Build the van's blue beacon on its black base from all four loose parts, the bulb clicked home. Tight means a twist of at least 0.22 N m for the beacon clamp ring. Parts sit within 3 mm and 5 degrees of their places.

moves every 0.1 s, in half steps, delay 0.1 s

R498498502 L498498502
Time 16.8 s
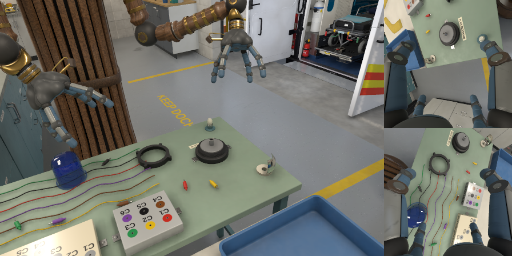C533 R406607432550586506505505400196t500390679i609500679m500609679r391500679e316575512 L537607502496587451421527554196t500610679i610500679m500390679r390500679e443574564

Li503500499r497500499
Li513500495r487500495
Li523500489r477500489
Li529500483r471500483
Li523500484r477500484
Li514500489r486500489
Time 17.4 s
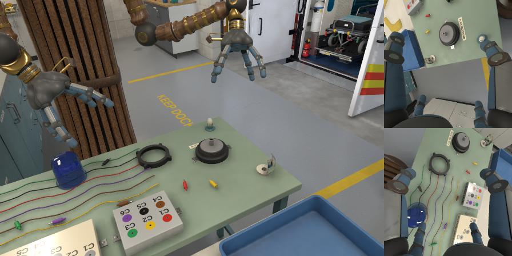C533 R406607432550586507505505400196t500390679i609500679m500609679r391500679e316575512 L537607502496587451420527554196t500610679i635500666m500390679r365500666e443574564

Li507500494r493500494
hold
Lt500499500m500501500
L496496501t500494500i501500499m500506500r499500499
L496492501t500489500m500512500
Lt500489500m500512500
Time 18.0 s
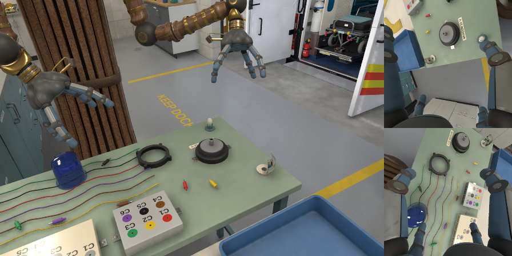C533 R406607432550586507505505400196t500390679i609500679m500609679r391500679e316575512 L537607502496587451420527554196t500608679i645500658m500392679r355500658e443574564

Lt500491500m500511500
Lt500494500m500511500
Lt500495500m500511500
Lt500495500m500511500
L498496502t500493500m500511500
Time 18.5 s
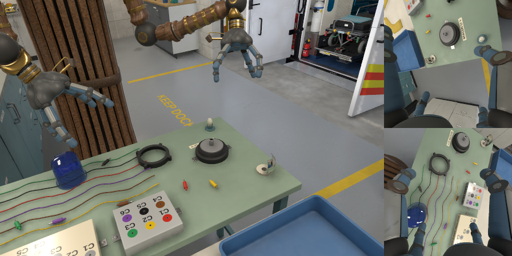C533 R406607432550586507505505400196t500390679i609500679m500609679r391500679e316575512 L536606502496587451420527554163t500593679i646500657m500411679r354500657e443574564

Lt500492500m500511500
L495494503t500492500m500512500
Lt500492500m500512500
Lt500492500m500512500
Lt500492500m500512500
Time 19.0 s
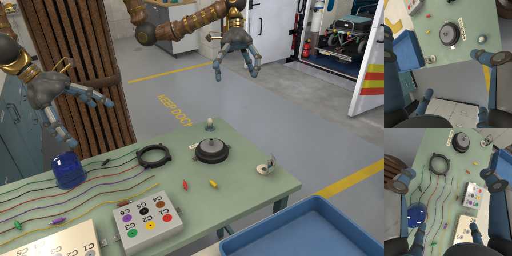C533 R406607432550586507505505400196t500390679i609500679m500609679r391500679e316575512 L536606502496587451421527554135t500582679i646500657m500427679r354500657e443574564

Lt500492500m500512500
Lt500492500m500512500
Lt500490500m500512500
Lt500489500m500512500 B500500504
Lt500488500m500513500 B500500515
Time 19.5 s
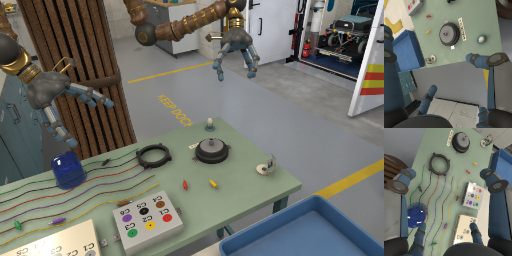C533 R406607432550586507505505400196t500390679i609500679m500609679r391500679e316575512 L536606502496587451420527554105t500569679i646500657m500445679r354500657e443574564

Lt500488500m500513500 B500500531
Lt500487500m500513500 B500500545
Lt500487500m500513500 B500500556
Lt500487500m500512500 B500500564
Lt500487499m500506499 B500500568
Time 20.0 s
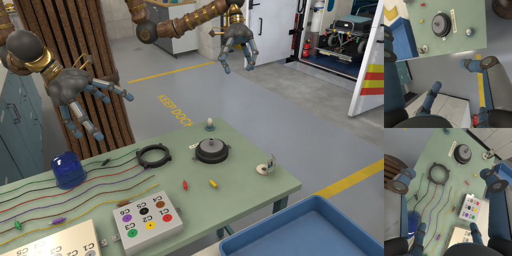C533 R423607440549586513518505402196t500390679i609500679m500609679r391500679e324575507 L543606527502587451414527543067t500550679i646500657m500463679r354500657e442574576

Lt500487499m500504499 B500500566
Lt500487500 B500500560
Lt500498499i499500501m500507498r501500501 B500500551
Lt500489494i495500505m500522490r505500505 B500500539
Lt500497500i501500500m500500501r499500500 B500500524
